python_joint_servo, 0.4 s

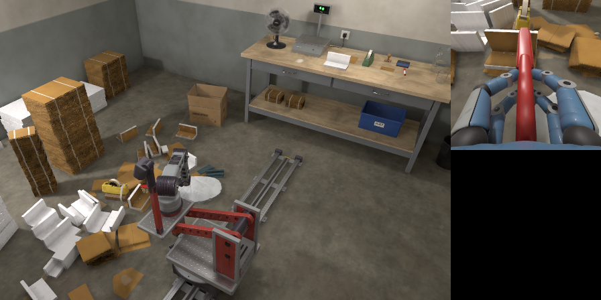R joints 64 97 71 -93 -59 105, 716 -406 133, 80 31 -51, 36 -93 0, 15, tips 19 -16 146, 18 15 146, -18 4 145, -18 -5 146. Torso joints 26. Base. Camera -793 1152 2169, 39 -69 -61, -87 -50 0
arm.servo_j([1.124, 1.685, 1.237, -1.628, -1.036, 1.828])
arm.gripper.move(0.015)
arm.move_thumb(0.019, -0.016, 0.146)
arm.move_index(0.018, 0.015, 0.146)
arm.move_middle(-0.018, 0.004, 0.145)
arm.move_ring(-0.018, -0.005, 0.146)
torso.move(0.026)
base.move(0.000, 0.000, 0.000)

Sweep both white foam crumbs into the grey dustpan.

arm.servo_j([1.096, 1.763, 1.179, -1.595, -1.025, 1.814])
arm.gripper.move(0.000)
arm.move_thumb(0.018, 0.013, 0.130)
arm.move_index(0.017, -0.027, 0.118)
arm.move_middle(-0.018, -0.033, 0.115)
arm.move_ring(-0.018, 0.032, 0.116)
